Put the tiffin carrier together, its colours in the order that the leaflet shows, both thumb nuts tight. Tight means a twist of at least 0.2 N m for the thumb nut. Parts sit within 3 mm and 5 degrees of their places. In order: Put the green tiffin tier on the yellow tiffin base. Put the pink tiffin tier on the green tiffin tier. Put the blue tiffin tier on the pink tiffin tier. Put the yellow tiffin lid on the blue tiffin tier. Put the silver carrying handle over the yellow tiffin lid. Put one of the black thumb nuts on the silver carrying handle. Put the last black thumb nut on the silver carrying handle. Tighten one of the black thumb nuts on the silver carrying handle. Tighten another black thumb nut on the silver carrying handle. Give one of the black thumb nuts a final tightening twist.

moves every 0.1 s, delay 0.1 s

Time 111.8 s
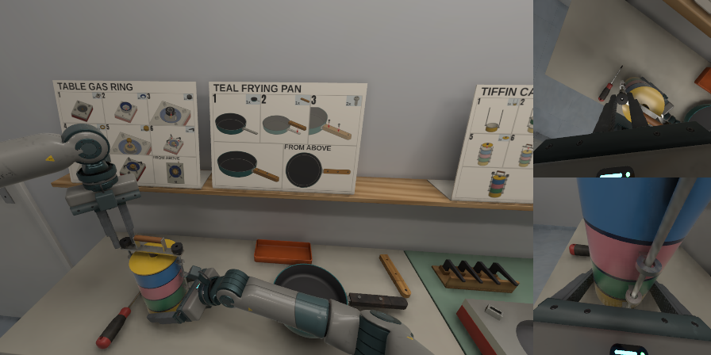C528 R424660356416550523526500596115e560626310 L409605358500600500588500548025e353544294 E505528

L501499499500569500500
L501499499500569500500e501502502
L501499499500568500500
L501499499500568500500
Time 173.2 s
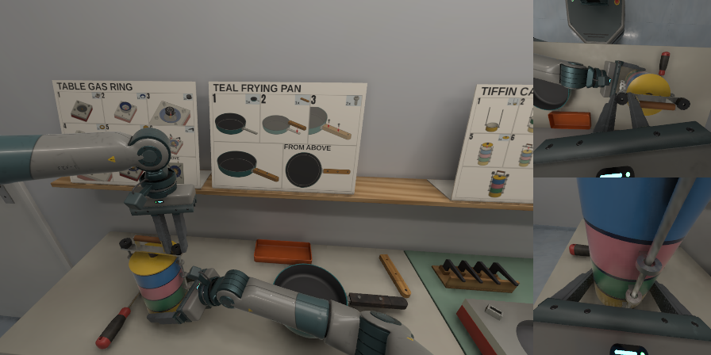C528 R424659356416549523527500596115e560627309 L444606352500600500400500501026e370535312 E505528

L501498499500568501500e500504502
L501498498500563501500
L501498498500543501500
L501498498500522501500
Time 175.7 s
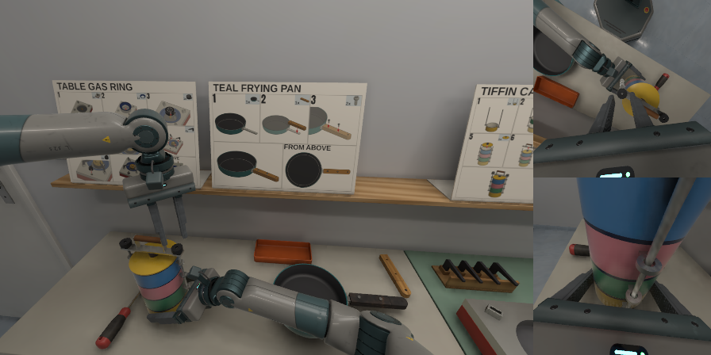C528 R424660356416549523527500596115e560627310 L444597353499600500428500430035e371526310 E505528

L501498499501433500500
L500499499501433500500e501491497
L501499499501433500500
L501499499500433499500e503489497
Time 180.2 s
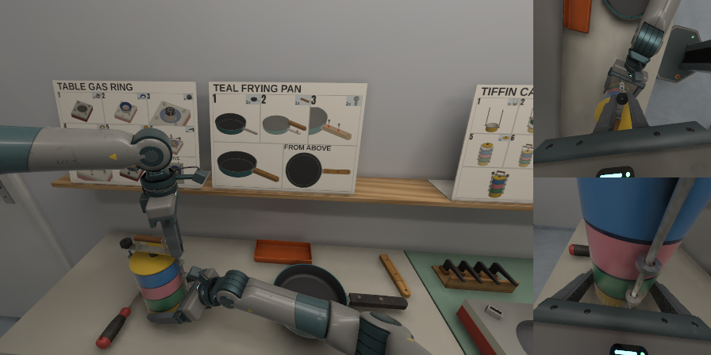C528 R424660356416549524527500596115e560627309 L444606353500600500521500402025e372528311 E505528

L501499499500531500500
L501499499500522500500
L501499499500514500500
L501499499500509500500
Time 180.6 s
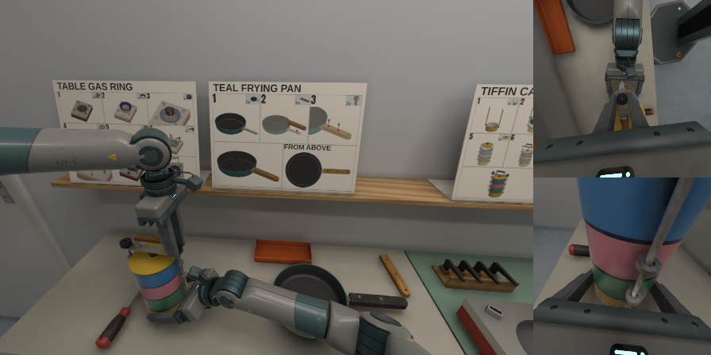C528 R424659356416549524527500596115e559627309 L444606353500600500486500401026e371529311 E505528

hold
hold
hold
L501499499500501500515
L501499499500501500510
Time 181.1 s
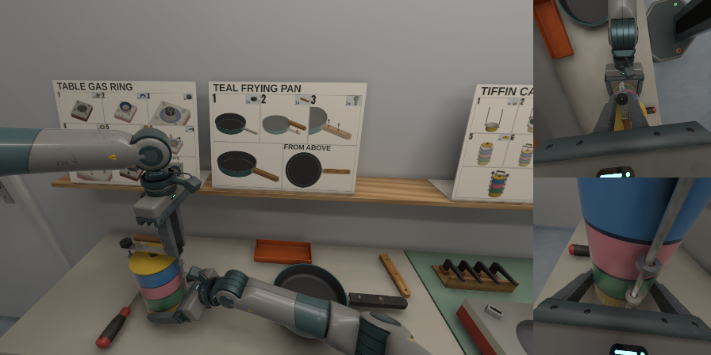C528 R424659356416549524527500596115e559627309 L444606353500600500483500401026e371529311 E505528

hold
hold
L501496498
L501487498
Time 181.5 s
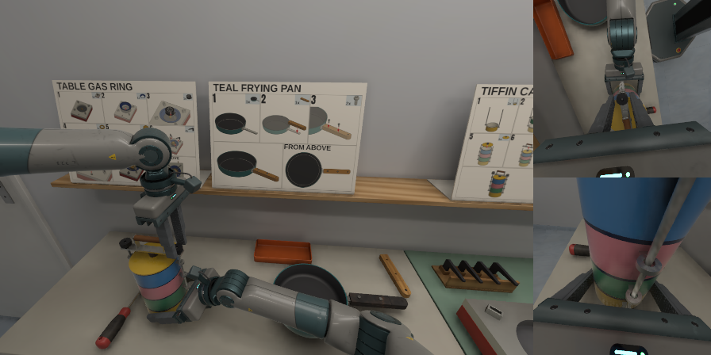C528 R424659356416549523527500596115e560627310 L444606353500600500482500402036e371529311 E505528

L501478498
L501473499e502487497
L500475499
L494484500500496500500
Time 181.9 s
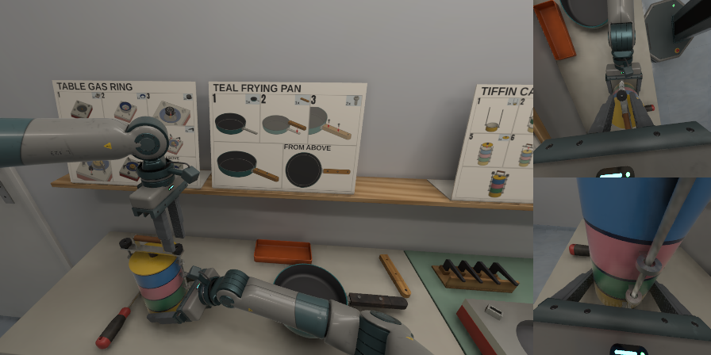C528 R424660356416549523526500596115e560627310 L444598352500600500482500402036e371525310 E505528

L485492501500491500500
L471498503500488500500
L459499505500488500500
L449499506500488501500e474512476
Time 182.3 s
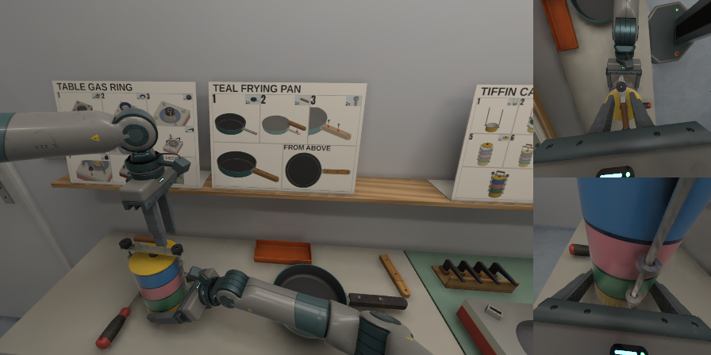C528 R423660356416549523526500596115e559627309 L438597353500600500492500400036e368526307 E505528

L445499507501488501500e474512474
L445498507501488501500e476511474
L451498506500488500500e480509477
L462500504500488500500e486509484
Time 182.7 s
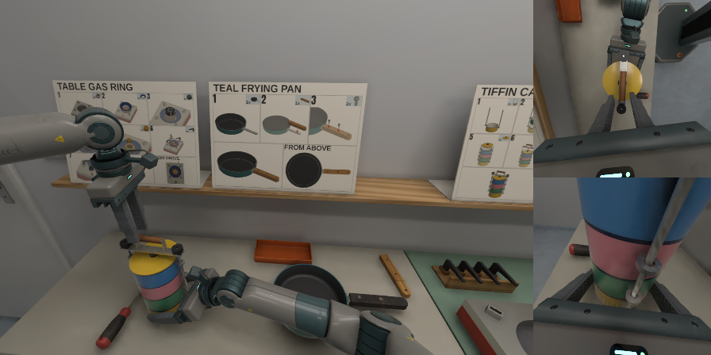C528 R424660356416549523526500596115e560627310 L418597356500600500507500400036e359530297 E505528

L475503502500489501500e492507491
L487508501
L496514500
L500519499
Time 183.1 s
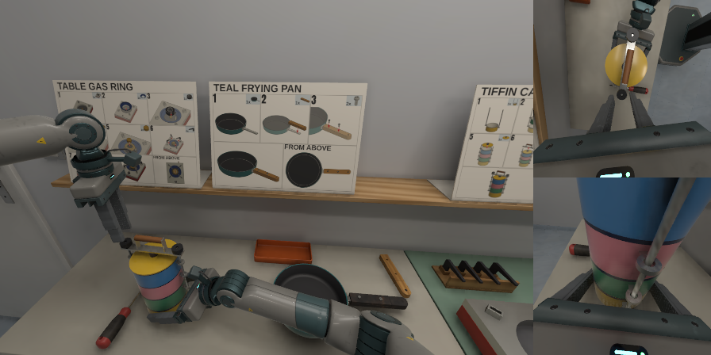C528 R424659356416549523527500596115e560627310 L409599357500600500518500402036e354533292 E505528

L501521498
L501516498
L501509499
L501503499
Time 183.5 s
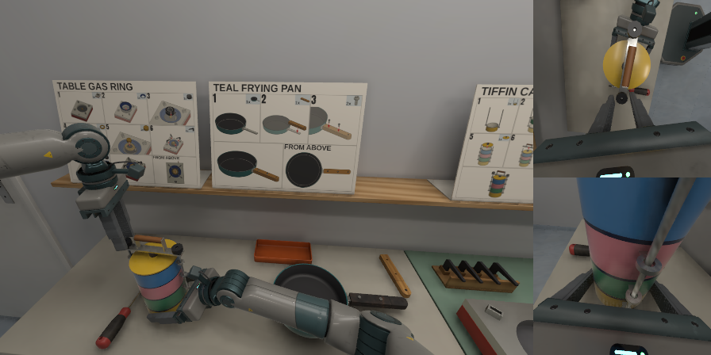C528 R424659356416549523527500596115e560627310 L409605357500600500518500402036e354535293 E505528

hold
hold
L501499499500499500464
hold
hold
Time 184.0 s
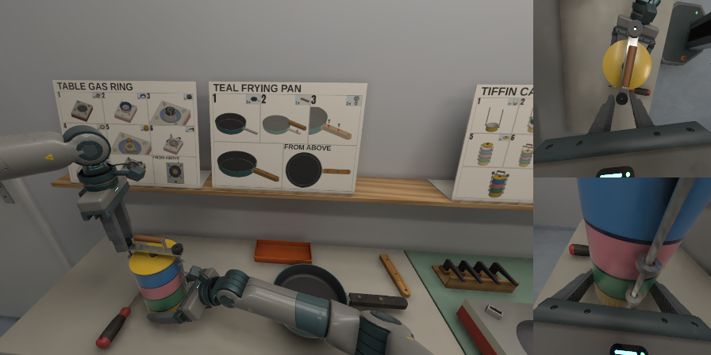C528 R424659356416549523527500596115e560627310 L409606357500600500518500402034e354536293 E505528

hold
hold
L501499499500510500500
L500498499500525500500
L500498499500539500500e500501501
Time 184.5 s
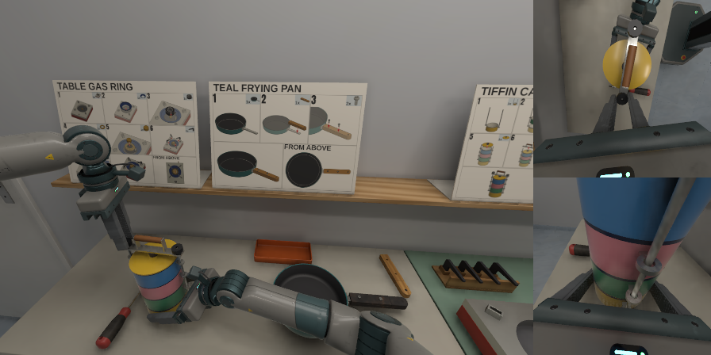C528 R424659356416549524527500596115e560627310 L409606358500600500514500401026e354536293 E505528

L500498499500546500500
L501499499500547500500
L501499498500547500500
L501499498500540500500e501502502
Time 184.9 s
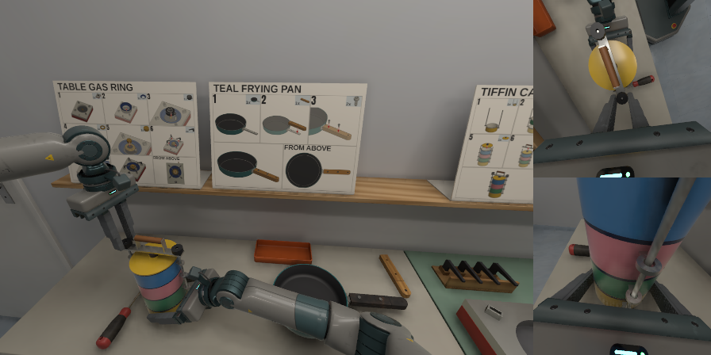C528 R424660356416549524527500596115e560627309 L409606358500600500462500408027e354537293 E505528

L501499498500530500500
L501499498500518500500
L501499498500511501500
hold
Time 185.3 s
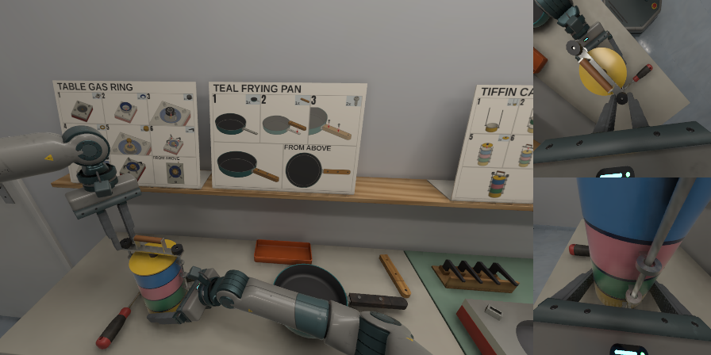C528 R424660356416549523527500596115e560627309 L409606358500600500433500426026e354538293 E505528

hold
L501499498500502500500
hold
hold
